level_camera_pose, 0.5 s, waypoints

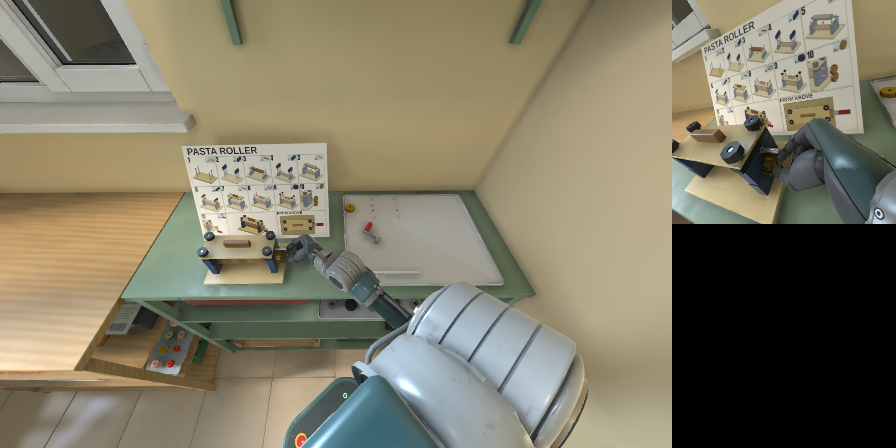R -148 567 353, -83 56 -1, -1 0 100, 0, tips 15 36 124, 16 58 125, 6 44 74, -10 40 66, -21 39 60. Base. Head -39 50. Camera 619, 0 77 64, 100 0 0
R463642338417556499499500600000t500500500i500500500m500500500r500500500l500500500 B500500500 E500500

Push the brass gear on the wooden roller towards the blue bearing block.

hold
